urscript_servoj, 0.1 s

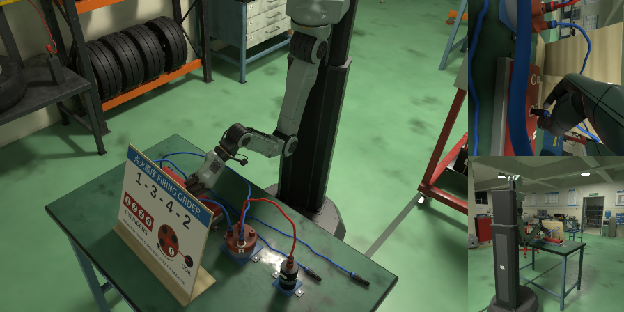R joints 15 10 121 -11 -73 -52, 626 -220 907, 23 -72 -66, 96 30 1, 9, tips 19 36 148, 21 76 150, 8 53 82, -13 49 76. Torso joints 553. Base. Camera 1470 389 1920, -68 -35 -64, -45 90 -1
servoj([0.2705, 0.1829, 2.1091, -0.1849, -1.2800, -0.9121])
rq_move(234)
set_thumb([0.019, 0.036, 0.148])
set_index([0.021, 0.076, 0.150])
set_middle([0.008, 0.053, 0.082])
set_ring([-0.013, 0.049, 0.076])
set_torso([0.553])
set_base([0.000, 0.000, 0.0000])

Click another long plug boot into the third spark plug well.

servoj([0.3282, 0.2573, 2.0904, -0.0571, -1.4339, -0.8846])
rq_move(232)
set_thumb([0.019, 0.035, 0.149])
set_index([0.020, 0.076, 0.150])
set_middle([0.008, 0.053, 0.090])
set_ring([-0.013, 0.049, 0.080])
set_base([0.000, 0.000, 0.0001])
